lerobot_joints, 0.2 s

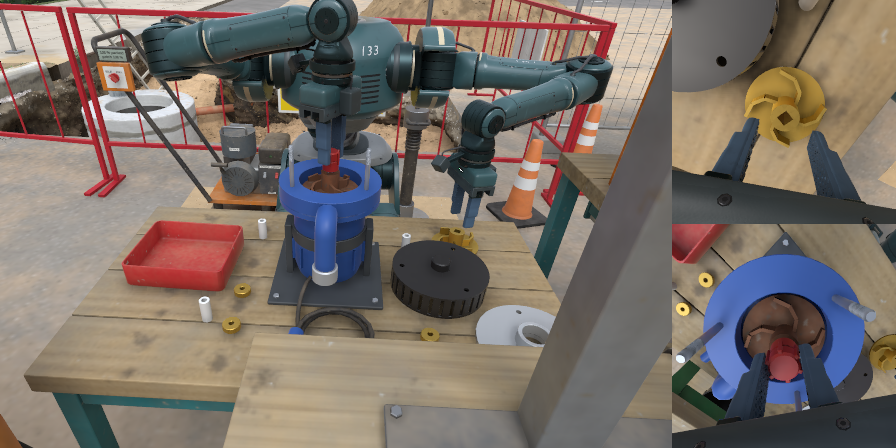R joints 103 14 -80 88 -77 103 -163, 433 -6 975, 0 0 -100, -86 51 0, 30. L joints 98 74 -106 134 -94 82 -15, 319 272 799, 0 0 -100, -97 -26 0, 48. Torso joints 263. Base. Camera 1110 24 1260, -85 -2 -53, -4 100 3
{"right_j1.pos": 103.3, "right_j2.pos": 14.0, "right_j3.pos": -80.5, "right_j4.pos": 87.9, "right_j5.pos": -77.2, "right_j6.pos": 102.9, "right_j7.pos": -163.0, "right_grip.pos": 27, "left_j1.pos": 98.2, "left_j2.pos": 73.8, "left_j3.pos": -106.1, "left_j4.pos": 134.2, "left_j5.pos": -94.2, "left_j6.pos": 82.2, "left_j7.pos": -14.8, "left_grip.pos": 43, "t1.pos": 262.9, "forward.pos": 0.0, "left.pos": 0.0, "turn_left.pos": 0.0}

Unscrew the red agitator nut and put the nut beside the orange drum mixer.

{"right_j1.pos": 103.9, "right_j2.pos": 13.7, "right_j3.pos": -81.4, "right_j4.pos": 87.5, "right_j5.pos": -76.8, "right_j6.pos": 102.6, "right_j7.pos": -150.8, "right_grip.pos": 41, "left_j1.pos": 98.2, "left_j2.pos": 73.7, "left_j3.pos": -106.1, "left_j4.pos": 134.1, "left_j5.pos": -94.1, "left_j6.pos": 82.2, "left_j7.pos": -14.8, "left_grip.pos": 43, "t1.pos": 262.8, "forward.pos": -0.1, "left.pos": 0.0, "turn_left.pos": 0.0}
